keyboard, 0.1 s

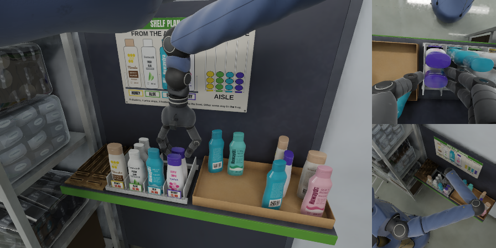R -34 434 660, -3 100 2, -97 -3 24, 44, tips 0 -33 176, 15 32 178, -15 35 178. Base. Camera 605, -1 45 90, 100 2 0

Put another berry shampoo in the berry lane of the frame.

> z14 middle 0 -1 0
